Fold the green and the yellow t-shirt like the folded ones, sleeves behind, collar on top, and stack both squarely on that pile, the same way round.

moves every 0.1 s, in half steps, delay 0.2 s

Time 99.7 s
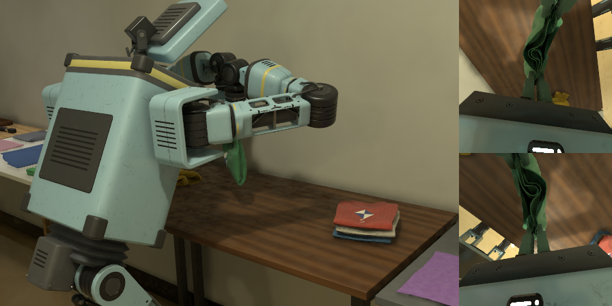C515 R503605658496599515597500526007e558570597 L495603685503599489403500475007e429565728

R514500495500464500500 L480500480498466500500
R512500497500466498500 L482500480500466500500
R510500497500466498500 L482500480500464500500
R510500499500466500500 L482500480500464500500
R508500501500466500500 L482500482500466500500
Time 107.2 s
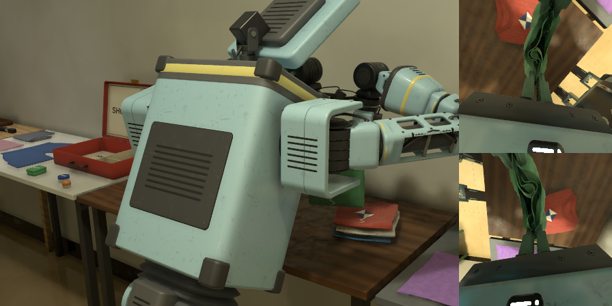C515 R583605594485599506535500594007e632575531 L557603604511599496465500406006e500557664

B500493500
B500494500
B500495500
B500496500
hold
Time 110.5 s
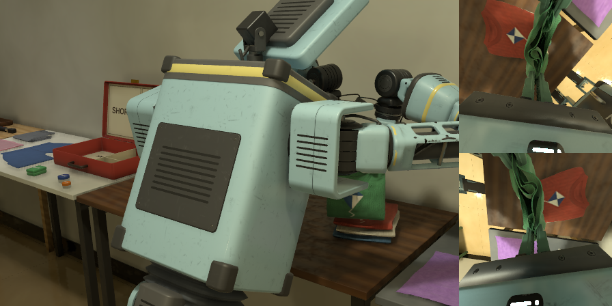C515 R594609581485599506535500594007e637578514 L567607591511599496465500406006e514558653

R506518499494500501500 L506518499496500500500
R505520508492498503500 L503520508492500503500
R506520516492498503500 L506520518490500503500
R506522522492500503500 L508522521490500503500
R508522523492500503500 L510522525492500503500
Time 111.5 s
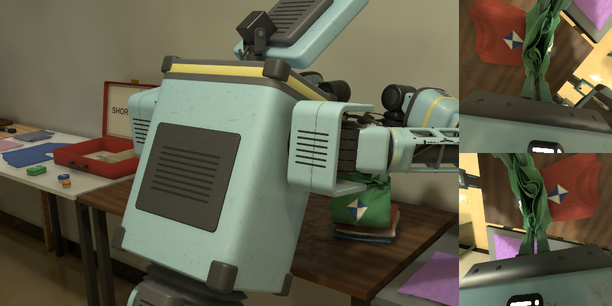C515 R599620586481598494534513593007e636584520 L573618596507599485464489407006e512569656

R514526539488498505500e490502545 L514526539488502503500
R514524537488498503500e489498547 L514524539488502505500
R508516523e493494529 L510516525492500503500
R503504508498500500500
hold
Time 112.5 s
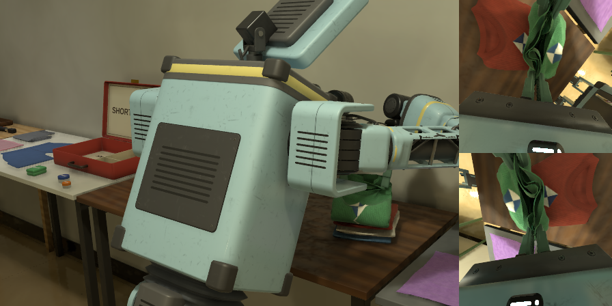C515 R603628596477596481532526591007e634584533 L577626607503596472465474410006e508578660

R515520531488498505500e488494539 L515520531488500505500
R518526536486498505500e485490548 L518526538486500505500
R517524534486500505500e481496550 L518526536486502503500
R513524531486500505500e478502546 L515526531486502503500
R513524527488498503500e478498546 L513526527488500505500
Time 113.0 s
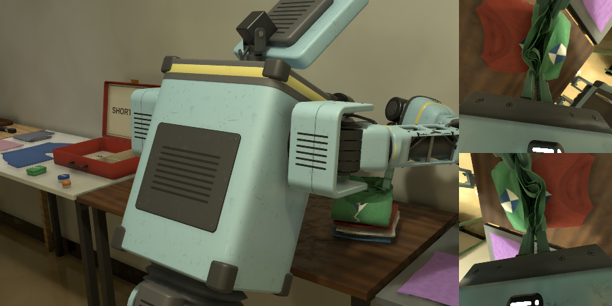C515 R605632601474593475531532590007e632584539 L579630612500594466465468412006e508582660

R512526525488498503500e478492542 L513524527488500505500
R510524525488498503500 L512524525488500503500
R508522523490498503500 L510524521488500503500
R508524519488500505500 L508524519488502505500
R508524517488500505500 L508522519490502505500
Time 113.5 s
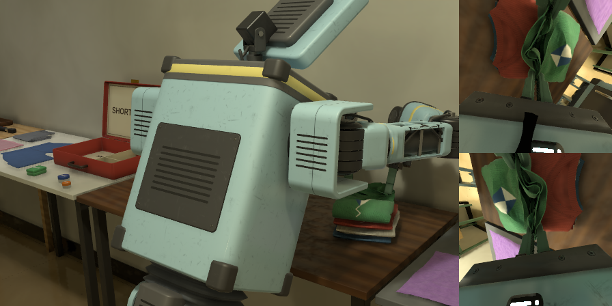C515 R609638609471588464528544585007e625583552 L583636620496589455466456417006e509588658

R506522516490498503500 L508522515490500503500
R503514510494498501500 L505514510
L500504504498500500500
L500500500
hold
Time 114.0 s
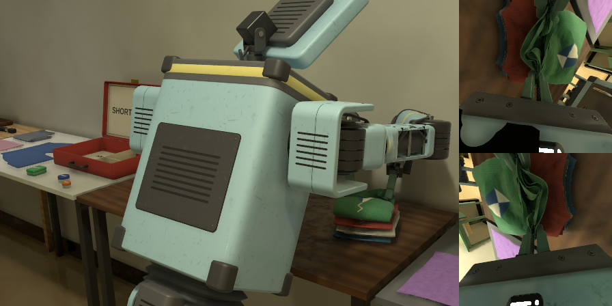C515 R610644613468584456525553581007e618587562 L584642624493584447467448421006e512592655

hold
hold
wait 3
R502500504 L502502504
R503502510 L503502510
R503504512 L503504512
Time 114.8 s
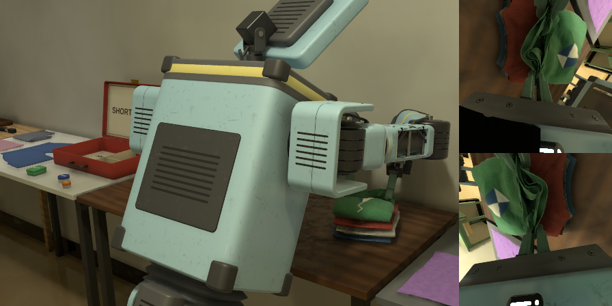C515 R610644613468584456526553581007e618587562 L584642624492584447467448421006e512592655

R503504512 L505502510
R503504510 L505504510
R505504510 L505504510
R505504512 L503504512
R503504512 L503502510
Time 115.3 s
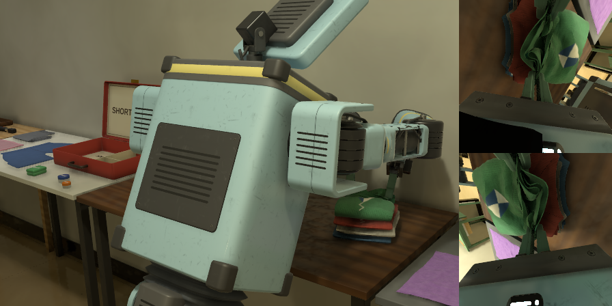C515 R611645616468584456525553581007e615587566 L585643627493584447467448422006e513592654

L503502508
hold
L500500500
hold
hold
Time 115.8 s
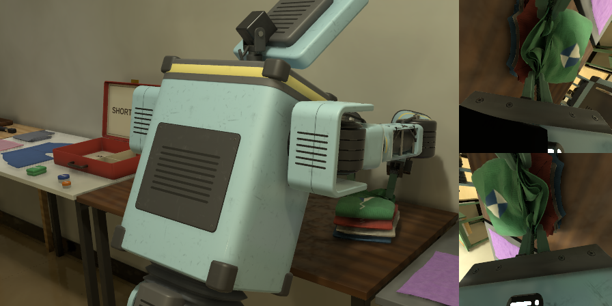C515 R612645618468584456525553581007e612587568 L586644629492584447467448422006e514592653

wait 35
R502500504502500500505 L502500504502500500505
R503500508504502500514 L503500508504500500515
R503500512506502497500 L503500510506500497500
R505500514506500497511 L505500512506500497510
R505498514506500497500 L505498514506498497500
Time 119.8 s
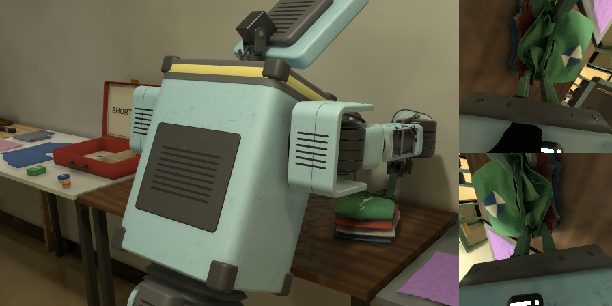C515 R613645619468585457526551582021e612587568 L586644630493585448467449421021e514591653

R505500514508500497500 L505498514506498497500
R508500517512500495500 L506498518510500497500
R508498523516502494500 L508498521516500494503
R509496527518502494500 L510496525518498494500
R509496527518502494503 L509494527518498494500
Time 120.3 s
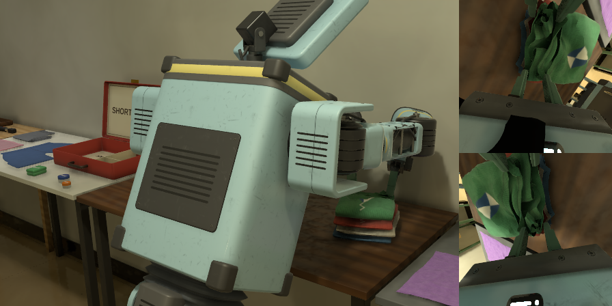C515 R614645623471589465528543586032e612586569 L588643634496589455466457417034e514590654

R508494525518502494500 L508492523517500492500
R508492517517502492500 L506492516517500492500
R505484510517500492500e528482475 L503484508518498494500
R503476506518500494500e529478471 L502476504518498494500
R500464502518502494500 L500466502518498494500
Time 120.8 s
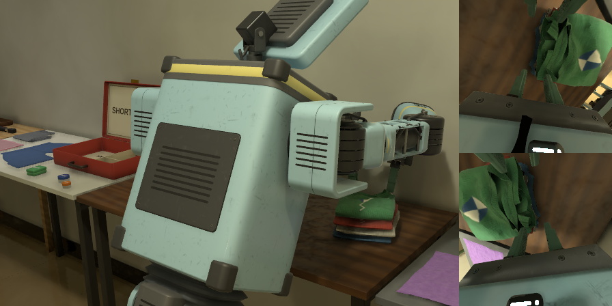C515 R616643629476595480532527591035e615584566 L590641640502596470464473411034e513585656

R500458502518502494500 L500458500518498494500
R500450502518502494500 L500452500518500494500
R500452498516502494500 L498450498516500494500
R497452494514502495500 L495450492514498495500
R495454486510500497500 L493454487510498497500
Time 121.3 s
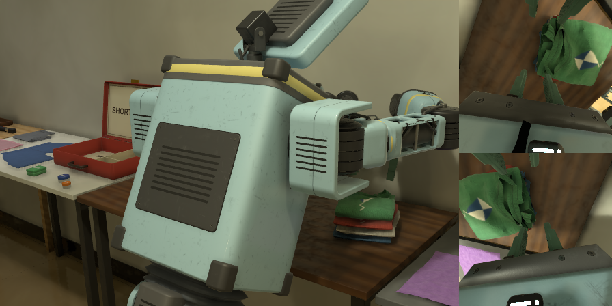C515 R617632630482598496534510593035e623578556 L590630640508599487464490407034e510577658

R488452475508500497500e521474464 L488454475508500497500
R483450466508500497500e524472454 L482450464508500497500
R480450456508500497500e523476450 L478448456508500497500e494456501
R479452454508500497500e521480450 L477452454508500497500e494458499
R485470471e511486471 L485470471
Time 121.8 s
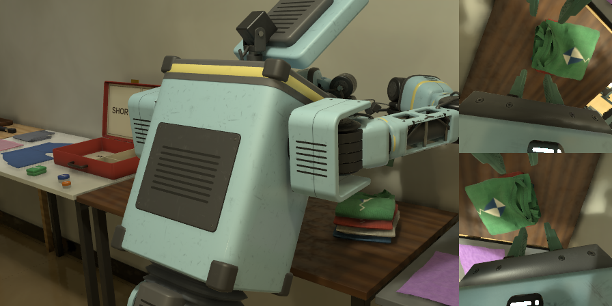C515 R614619624486599506535499594035e629572546 L587617634512599496465500406034e508569660

hold
R500500502
L502502502500500500500
hold
B500501500
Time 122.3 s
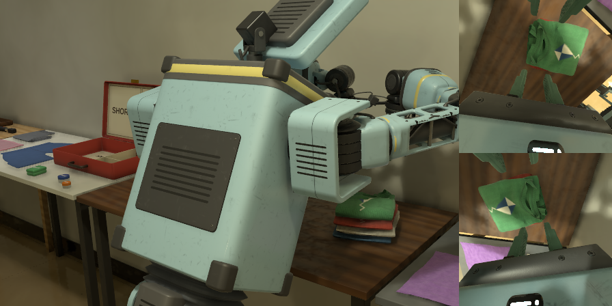C515 R611614619487599508535497594035e632569539 L585612629513599499465503406034e507563660

B500504500
B500507500
B500509500
L498500500 B500511500
B500514500
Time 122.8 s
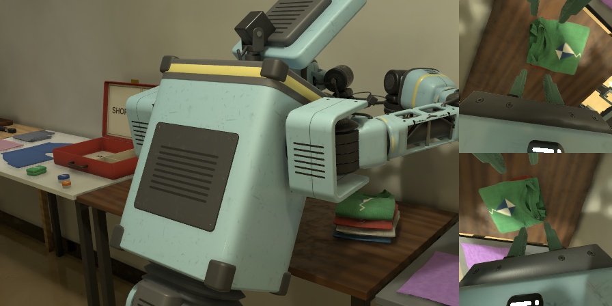C515 R610614620487599508535497594035e631569540 L583612630513599499465504406034e506563660

B500517500
B500519500
B500521500
B500523500
B500526500
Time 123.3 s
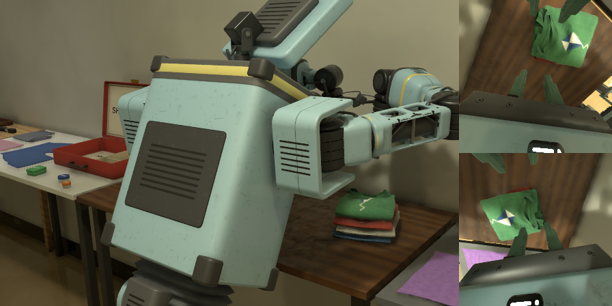C515 R603614626487599508535497594035e625569546 L577612636513599499465504406034e500563666

B500528500
B500529500
B500531500
B500533499
B500534499
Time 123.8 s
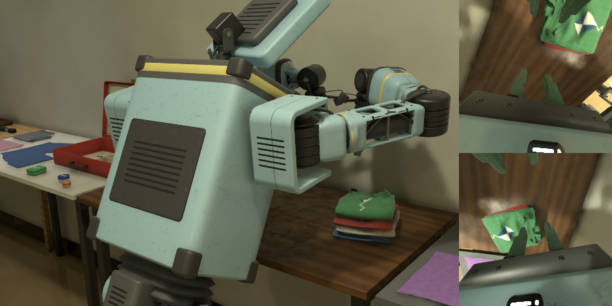C515 R592614635487599508535497594035e614569555 L566612645513599499465504406034e490563675

B500535500
B500537500
B500538500
B500538500
B500539500
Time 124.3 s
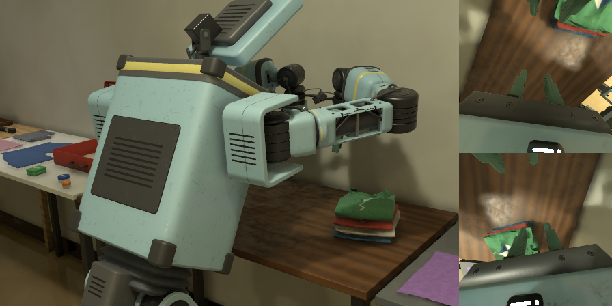C515 R578614648487599508535497594035e600569567 L551612658513599499465504406034e476563687

B500540500
B500540500
B500540500
B500540500
B500540500
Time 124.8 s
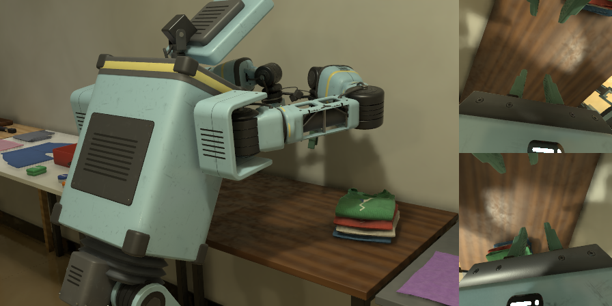C515 R562614662487599508535497594035e584569581 L535612672513599499465504406034e459563702

B500539500
B500539500
B500539500
B500537499
B500536499
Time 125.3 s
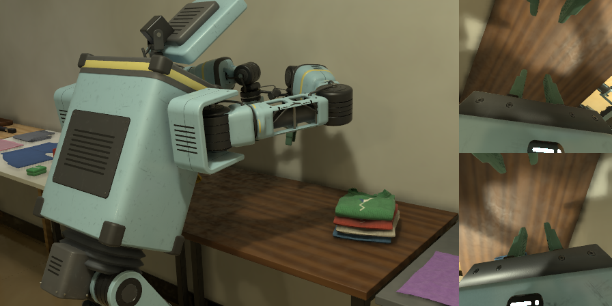C515 R545614676487599508535497594035e567569596 L519612686513599499465504406034e443563716

B500535500
B500534500
B500532500
B500530500
B500528500
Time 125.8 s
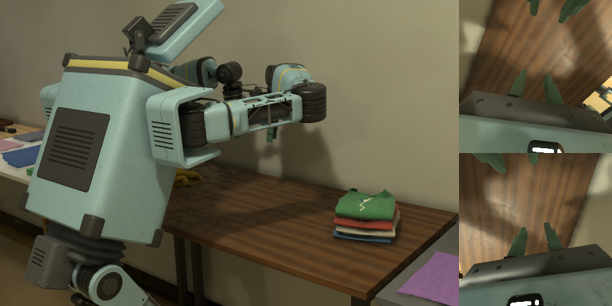C515 R531614689487599508535497594035e553569608 L504612699513599499465504406034e428563729

B500527500
B500525500
B500523500
B500520500
B500518500
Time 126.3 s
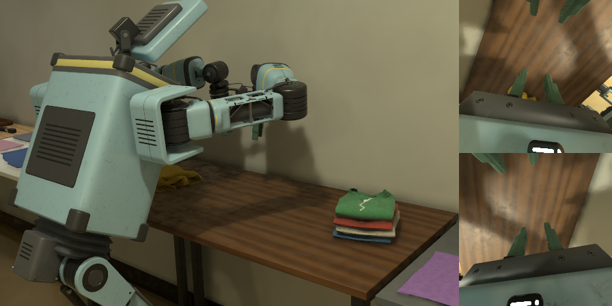C515 R520614699487599508535497594035e541569618 L493612709513599499465504406034e417563739

B500516500
B500513500
B500511500
B500508500
B500505500
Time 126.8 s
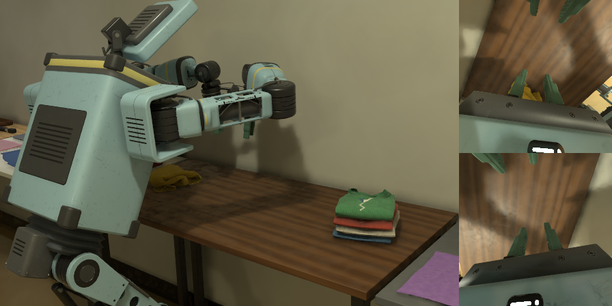C515 R513614705487599508535497594035e534569625 L487612715513599499465504406034e410563745

B500503500
hold
hold
hold
R486502505498506498500 L480500518502514502503
R473504513496510496503 L459502536502530504500
